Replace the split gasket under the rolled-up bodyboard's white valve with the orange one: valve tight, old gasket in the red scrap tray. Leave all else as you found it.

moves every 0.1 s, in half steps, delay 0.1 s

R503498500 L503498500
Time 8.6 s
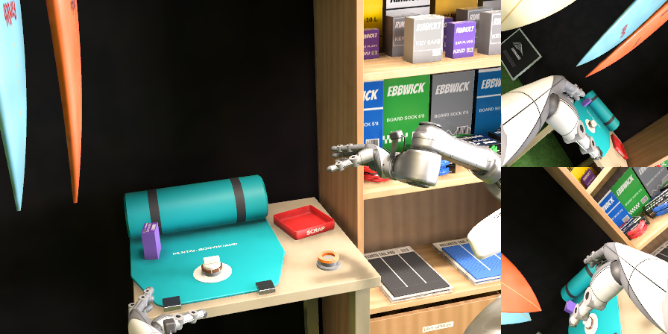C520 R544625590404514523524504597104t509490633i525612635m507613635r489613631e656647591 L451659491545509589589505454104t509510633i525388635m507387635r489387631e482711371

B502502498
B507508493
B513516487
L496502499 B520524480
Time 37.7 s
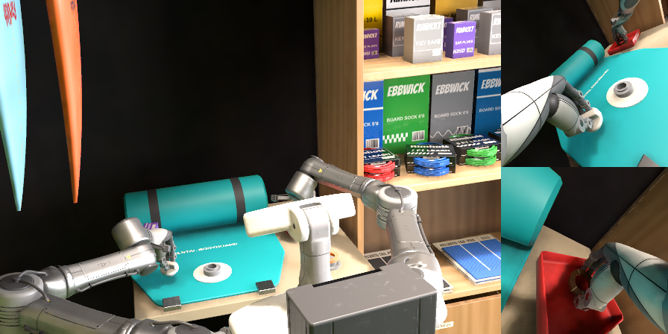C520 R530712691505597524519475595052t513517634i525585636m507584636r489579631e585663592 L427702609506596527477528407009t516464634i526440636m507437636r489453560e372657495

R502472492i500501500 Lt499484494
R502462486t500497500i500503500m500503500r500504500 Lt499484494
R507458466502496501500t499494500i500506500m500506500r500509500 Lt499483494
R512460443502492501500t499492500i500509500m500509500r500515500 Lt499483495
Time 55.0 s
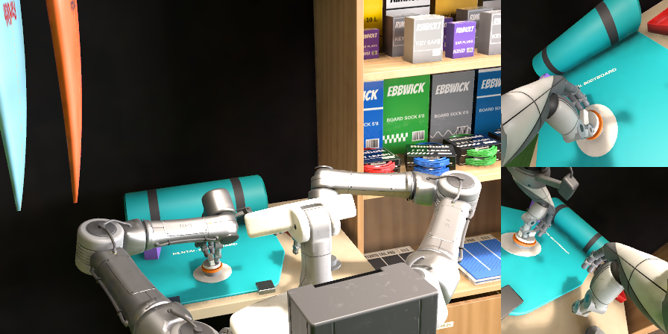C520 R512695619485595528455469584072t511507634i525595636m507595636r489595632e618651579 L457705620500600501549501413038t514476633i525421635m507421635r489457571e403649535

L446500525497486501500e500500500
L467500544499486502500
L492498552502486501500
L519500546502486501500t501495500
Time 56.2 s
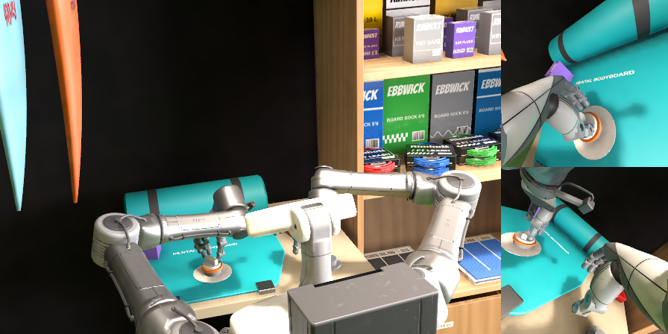C520 R512695619485595528455469584072t511507634i525595636m507595636r489595632e618651579 L457706622500600501573501432037t514474634i525421635m507421635r489457571e411648541

L457498482498486499500
L476488490
L497478495t501496500
L507470498499500502500
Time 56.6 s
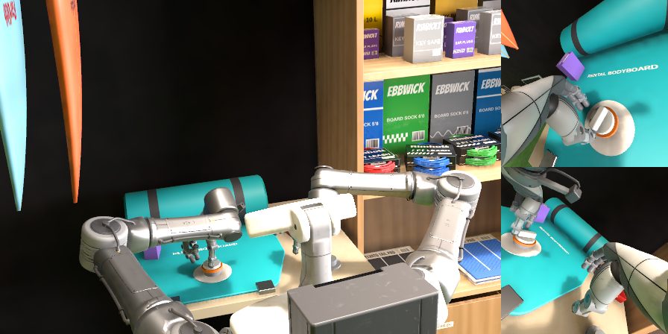C520 R512695619485595528455469584072t511507634i525595636m507595636r489595632e618651579 L450705617500600500579500439046t513484634i525421635m507421635r489457571e406648537

L508466501499498502500t500497500
L515480505500488500500e529486516
L525494508500478500500t500497500
L527504509500472500500t500497500
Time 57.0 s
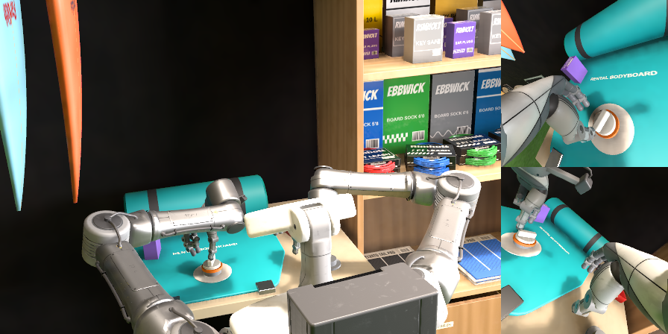C520 R512695619486595528455469584072t511507634i525595636m507595636r489595632e618651579 L452700617500600500581500442043t514480634i525421635m507421635r489457571e409645538

L522506505500474500500e545498525
L513502500500484500500e529492514
Le513492504
hold
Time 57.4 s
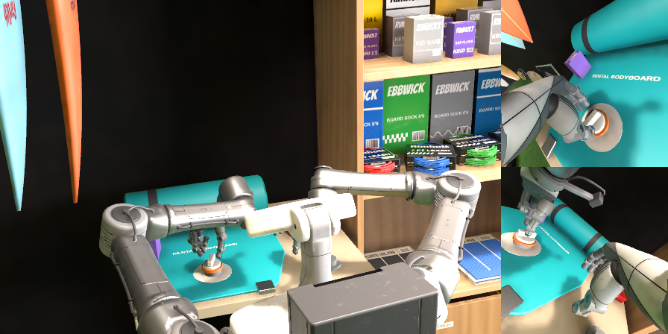C520 R512695619486595528455469584072t511507634i525595636m507595636r489595632e618651579 L457701619500600500590500456040t514478634i525421635m507421635r489457571e418643543

L496498499
L498498499500498500500t500499500m500501500
L499502497500494500500t501496500i500504500m500505500
L499504497502488501500e517494507
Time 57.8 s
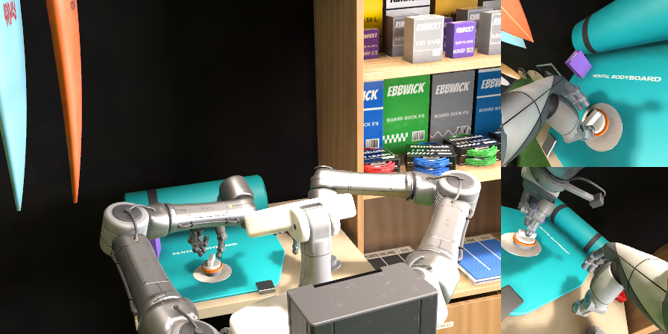C520 R512695619486595528455469584072t511507634i525595636m507595636r489595632e618651579 L457701619500600500590500457040t514477634i525421635m507421635r489457571e418643543

L499510497502478501500t501496500m500505500e527484509
L501510498500472500500t501496500i500504500m500505500e538482512
L501514498500470500500m500505500e540486513
L499512497500470500500t501496500i500504500m500505500e536496514
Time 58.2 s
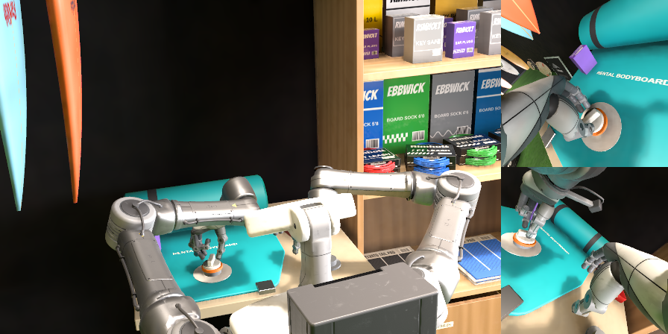C520 R512695619486595528455469584072t511507634i525595636m507595636r489595632e618651579 L457703619500600500596500470030t515473634i525426635m507427635r489457571e423640544

L499510497500476500500t501496500i500504500m500505500e528500511
L499506497500482500500i500504500m500505500e523498507
Lt501497500i500504500m500505500
Lt501497500i500504500m500505500
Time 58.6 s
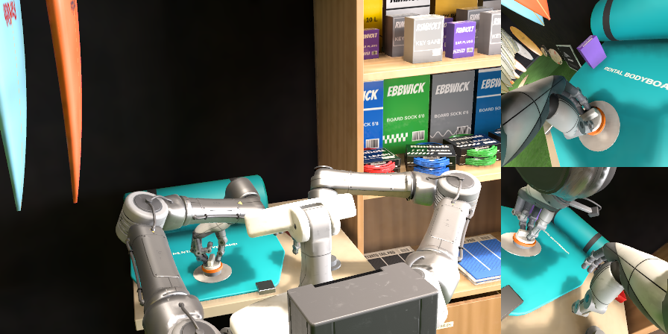C520 R512695619486595528455469584072t511507634i525595636m507595636r489595632e618651579 L457705619500600500599500488020t515468634i525431635m507434635r489457571e428638546

Lt501496500i500504500m500500499
Li500504500m500499499
L499500497500508500500t501496500i500504500e501490496
L499498497500518500500t501496500i500499500e492486491
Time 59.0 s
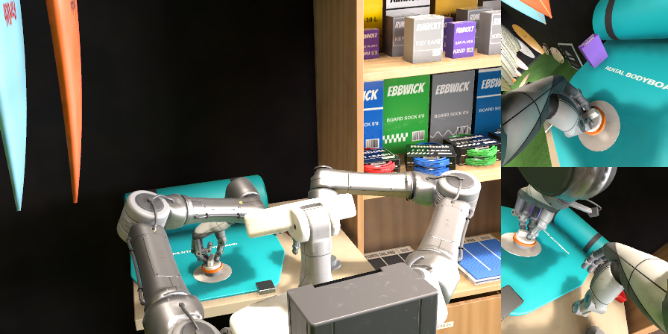C520 R512695619486595528455469584072t511507634i525595636m507595636r489595632e618651579 L457705619500600500599500489013t516464634i525435635m507434635r489457571e429638546

L499496497500528500500t500499500i500501500
L499500497500536500500t501486495i498508497m500507497r500500499
L499500497500540500500t503471488i497517494m499514494r500500497
L499498497501540498500t505462480i496522490m499518491
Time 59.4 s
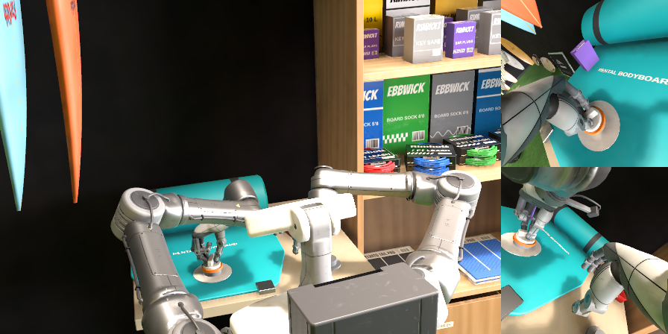C520 R512695619485595528455469584072t511507634i525595636m507595636r489595632e618651579 L457705619499600500596501471011t516463634i526435636m507435634r489457571e425635544

L499498497501540498500t504463481i497523490m499514493r500500497
L499498496500540500500t505462480i497524489m499514493r500500497
L499498497500540500500t504463481r500500497
L499498497501542498500t504463480i496525489r500500497
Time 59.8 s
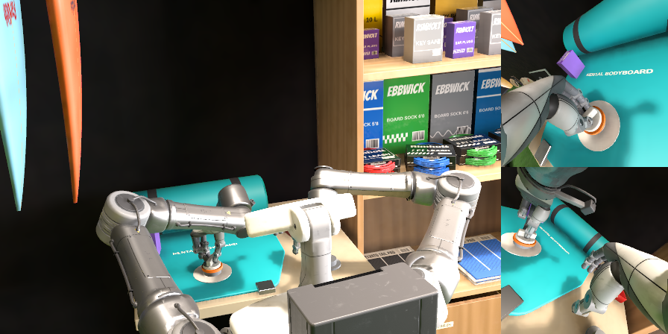C520 R512695619485595528455469584072t511507634i525595636m507595636r489595632e618651579 L457706619499600500583501445008t517461634i525434636m507439633r489456567e418635540

L497498497501542498500t504463481r500499497
L497498497500542500500t504463481i502527489r500499497
L497498497500540500500t503464481r500499497
L495498496500542500500t503464481i504528488r500499498
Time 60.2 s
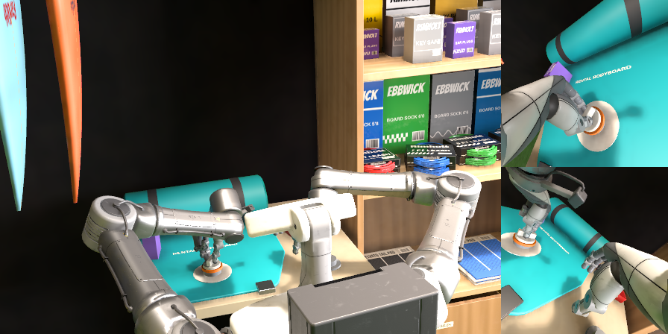C520 R512695619485595528455469584072t511507634i525595636m507595636r489595632e618651579 L457706619499600500564501423008t517461633i517433636m505439633r489456563e411636536

L495498496499542497500t502464481i504529487
L495498496499542497500t502464481r500499499
L497498497500538500500t502464481i500527489m500513493r499499499
L497498497500536500500t502463482i498526490m499512494
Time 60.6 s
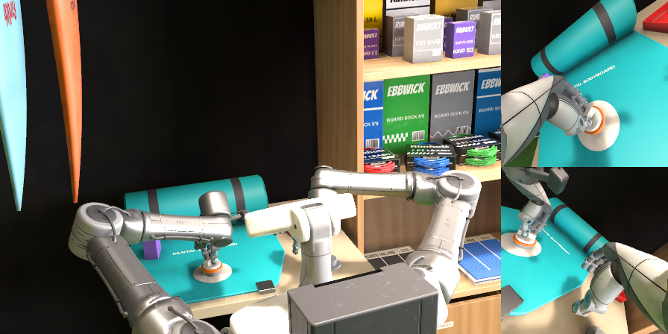C520 R512695619485595528455469584072t511507634i525595636m507595636r489595632e618651579 L457706619500600500541500409010t517461634i523431636m506440633r489455561e404638532

L496498499498536499500t501463481i499527489
L494498498499536497500t501464482i502529489
L494498498501536498500t501464482e482504486
L494498500500536500500t500465482
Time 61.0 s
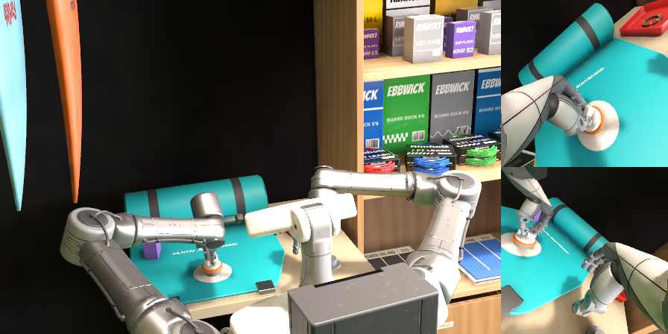C520 R512695619485595528455469584072t511507634i525595636m507595636r489595632e618651579 L457705619499600501521501402010t517461633i520429637m505439633r488454560e400640530

L496498501498538499500t500465482i502531488
L496498501498540499500t499465483
L494498500498540499500t499466483
L493498502498540499500t498466483i503533487
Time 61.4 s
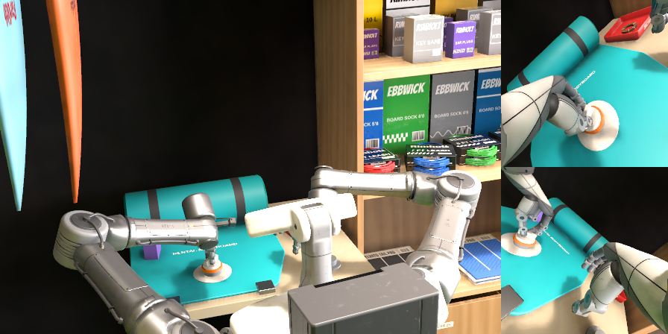C520 R512695619485595528455469584072t511507634i525595636m507595636r489595632e618651579 L457705618499600501502501400010t517460633i518428637m504439634r488454560e397640527

L493498502498542499500t498467483
L492498504498542499500t497467483i505534487m502512494
L494498504498542499500t496467483
L494498504496544499500t504464481i506532489m502515492
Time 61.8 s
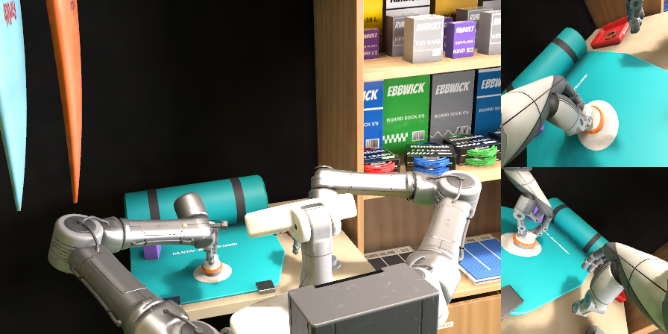C520 R512695618485595528455469584072t511507634i525595636m507595636r489595632e618651579 L457705618499600501482501402010t517460633i515427637m504439634r488454560e395641525

L494498504496546499500t504464481
L494498504498546499500t504464481e500502500
L494498506497544497500t504465481
L495498509495542496500t504465481
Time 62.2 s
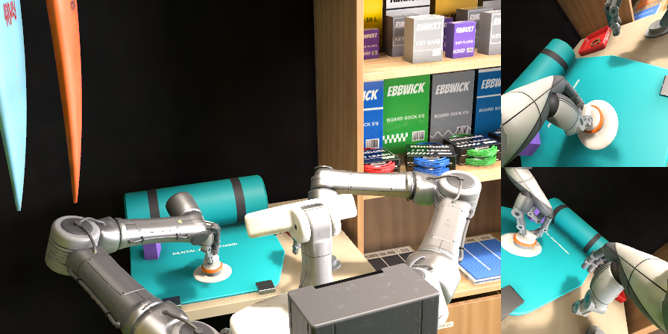C520 R512695618485595528455469584072t511507634i525595636m507595636r489595632e618651579 L457705618498600502462501408011t517458633i515425637m504438634r488454560e394641524

L495498509493538496500t504466481
L497498510493532496500t504466481
L496498511493524496500t504466481
Lt504467481
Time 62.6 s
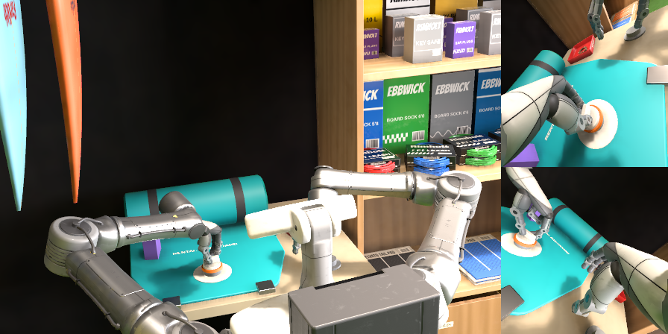C520 R512695618485595528455469584072t511507634i525595636m507595636r489595632e618651579 L457706617498600503445501417012t517457633i515422637m503436634r488454560e394641524

Lt504467481
Lt504467482
Lt504468483i507534490
Lt501480491i509526494m502510495r501501502
L498496512t498506500i509510498m503494500r501502507
Lt496524502i510496499m503482501
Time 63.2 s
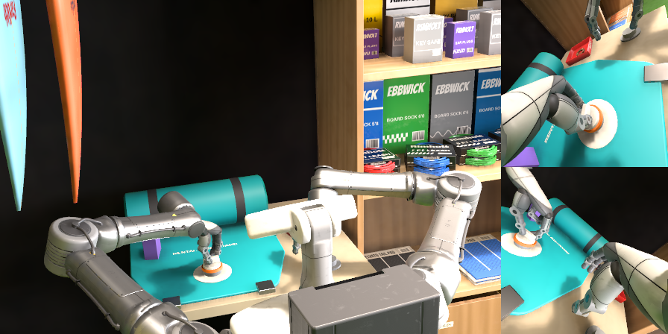C520 R512694618485595528455469584072t511507634i525595636m507595636r489595632e618651579 L457706617497600503443501418012t517457633i515421637m503436634r489454561e394641524

L498492512t495527501i511494498m504480501r500501506
L493486508t495528501i510496498m503481501r500501505
L490478499t497521499i503497498m501494500r500501504
L492464491503506499500t498515499i501500500
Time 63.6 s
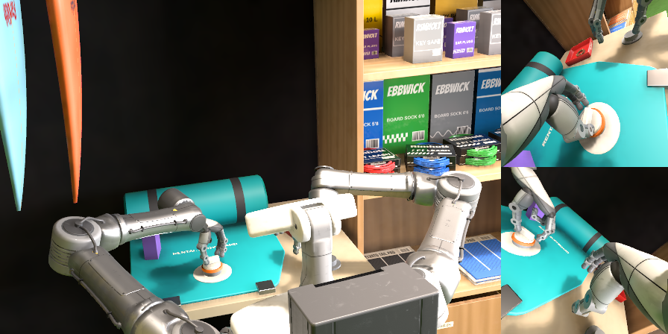C520 R512695619485595527456469584072t511507634i525595636m507595636r489595632e618651579 L458705619500600500442500419046t514479634i525416636m507417635r489456569e394642525

L498454487505498497500t500501500i499501500m500502500e496478486
L495452475508490496500t501493501
L494454467510484495500t501491501
L489460456515476492500
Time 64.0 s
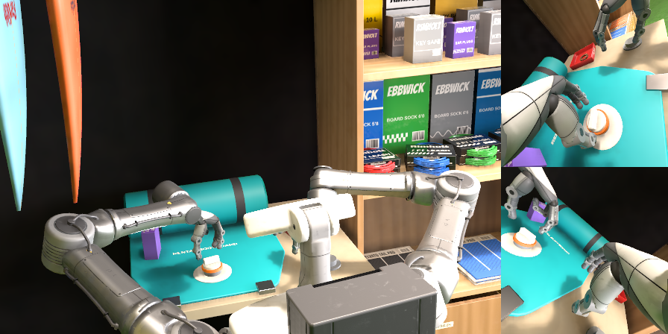C520 R512695619485595528455469584072t511507634i525595636m507595636r489595632e618651579 L456696617501600504443504418056t512488634i526416635m507416635r489457571e392638521

L489462450518472491500
L487464448518472491500
L490466453516476490500t500499500
L493474464511482491500
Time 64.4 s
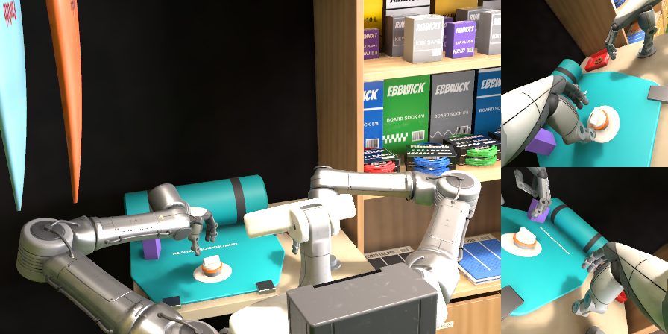C520 R512695619485595528455469584072t511507634i525595636m507595636r489595632e618651579 L454688608505599516460517410050t513483634i525416635m507416635r489457571e384635508

L497484478508488494500
L499492489
L499496496500498500500
hold
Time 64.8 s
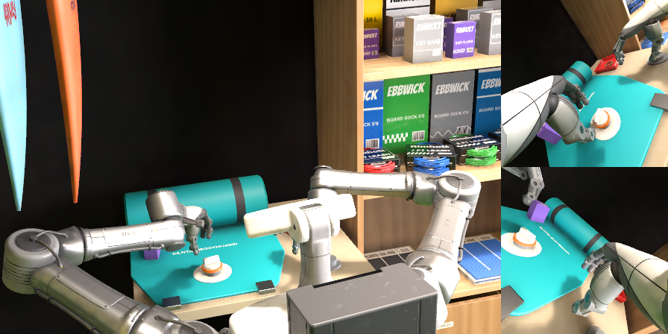C520 R512695619486595528455469584072t511507634i525595636m507595636r489595632e618651579 L453684603507597524470525408050t513482634i525416635m507416635r489457571e380637502

hold
hold
hold
hold
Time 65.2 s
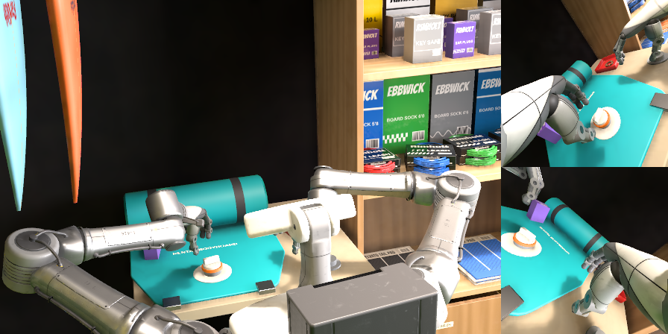C520 R512695619486595528455469584072t511507634i525595636m507595636r489595632e618651579 L453684603507597523470524408050t513482634i525416635m507416635r489457571e380637502

hold
hold
hold
hold
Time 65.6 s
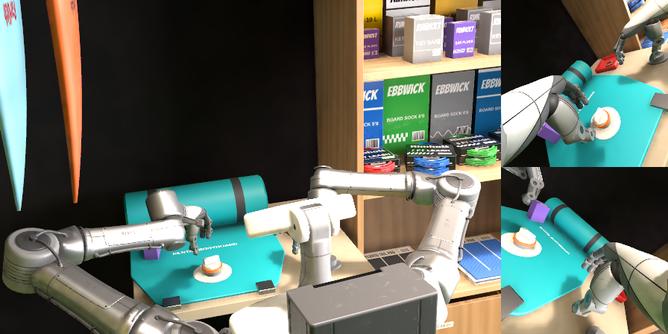C520 R512695619486595528455469584072t511507634i525595636m507595636r489595632e618651579 L453684603507597523470524408050t513482634i525416635m507416635r489457571e380637502

done
